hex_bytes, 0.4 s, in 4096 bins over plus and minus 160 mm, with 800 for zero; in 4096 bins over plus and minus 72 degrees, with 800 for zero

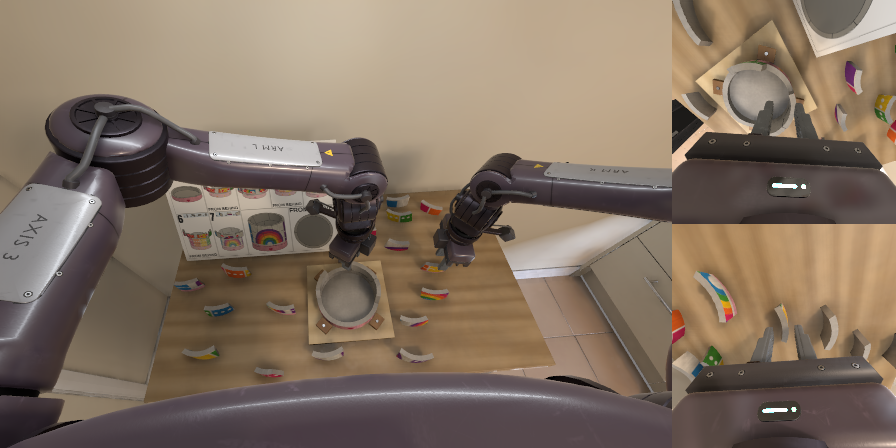R 265 638 330, -2 100 0, -7 0 -100, 30. L 34 582 304, 0 100 1, 53 -1 85, 30. Base. Camera 701, 0 82 57, 100 0 0

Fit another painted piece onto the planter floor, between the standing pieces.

7B680D850800800800BAFCEC49F7B380780B68DBA3800800800
